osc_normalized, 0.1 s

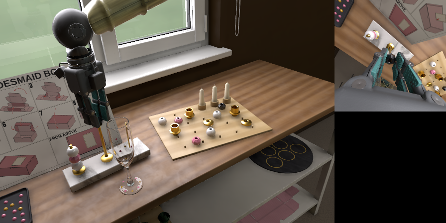R 759 120 937, 0 0 -100, 12 -99 0, 25. Camera 207 423 1286, 59 -62 -51, -75 -65 -8

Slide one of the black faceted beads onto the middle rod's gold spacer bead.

[-0.004, 0.001, -0.098, 0.000, 0.000, 0.000, 0.75]
